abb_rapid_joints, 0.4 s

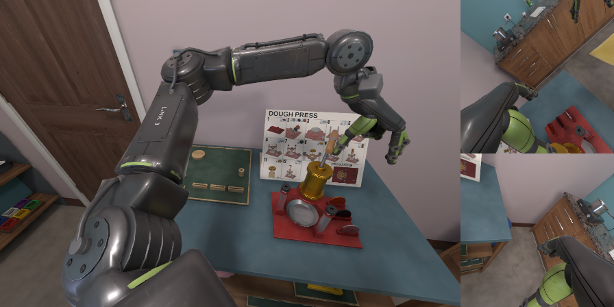R joints 61 69 -34 128 -110 95 -133, 422 -296 251, 0 0 -100, 100 0 0, 96, tips 15 -12 123, 21 106 124, 4 106 125, -13 107 122, -28 104 102. L joints 120 44 -99 95 113 -62 -2, 504 118 329, 1 0 -100, -61 79 0, 96, tips 16 5 124, 23 -104 125, 6 -106 125, -10 -41 66, -22 -39 59. Torso joints 412. Base. Head 51 38. Camera 77 65 574, 50 61 -62, 77 -63 0
T_ROB_R: MoveAbsJ [60.7,68.9,-33.7,127.5,-110.4,95.1,-133.1], vmax, fine, tool0;
T_ROB_R: g_MoveTo 96.0;
T_ROB_R: Set_thumb [15.0,-12.0,123.1];
T_ROB_R: Set_index [21.1,105.6,124.2];
T_ROB_R: Set_middle [4.0,106.3,125.3];
T_ROB_R: Set_ring [-12.5,106.7,121.6];
T_ROB_R: Set_little [-28.1,104.4,102.2];
T_ROB_L: MoveAbsJ [119.8,43.5,-99.4,94.5,112.8,-62.2,-1.8], vmax, fine, tool0;
T_ROB_L: g_MoveTo 95.8;
T_ROB_L: Set_thumb [15.7,5.5,124.4];
T_ROB_L: Set_index [23.2,-104.1,124.9];
T_ROB_L: Set_middle [6.2,-106.5,125.0];
T_ROB_L: Set_ring [-10.0,-40.5,66.2];
T_ROB_L: Set_little [-21.7,-38.8,59.4];
Set_torso [412.2];
Set_base [0.0,0.0,0.0];
Set_head [50.8,38.1];

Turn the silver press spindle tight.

T_ROB_R: MoveAbsJ [60.7,68.6,-33.9,127.2,-110.6,95.1,-133.2], vmax, fine, tool0;
T_ROB_L: MoveAbsJ [117.6,47.6,-98.2,88.8,115.0,-66.2,-11.4], vmax, fine, tool0;
T_ROB_L: g_MoveTo 96.0;
T_ROB_L: Set_thumb [18.8,12.9,121.7];
T_ROB_L: Set_index [23.3,-106.1,124.7];
T_ROB_L: Set_ring [-10.0,-40.5,66.3];
T_ROB_L: Set_little [-21.5,-38.8,59.4];
Set_base [-0.1,0.1,0.0];
